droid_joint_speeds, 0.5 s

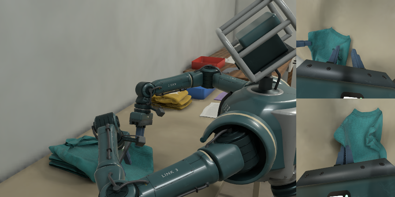R joints 94 36 -95 93 -77 73 -126, 489 -93 80, -1 29 -96, -2 96 29, 3. L joints 67 52 -61 113 96 -81 -122, 421 132 101, 0 -47 -88, -2 88 -47, 36. Torso joints 286. Base. Camera -121 1067 676, 42 -86 -30, -90 -44 0

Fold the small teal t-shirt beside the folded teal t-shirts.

[0.12, -0.39, -0.08, -0.16, -0.08, 0.22, 0.25, 0.98, 0.00, 0.00, 0.00, 0.00, 0.00, 0.00, 0.00, 0.67, 0.000, 0.000, 0.000, 0.000]
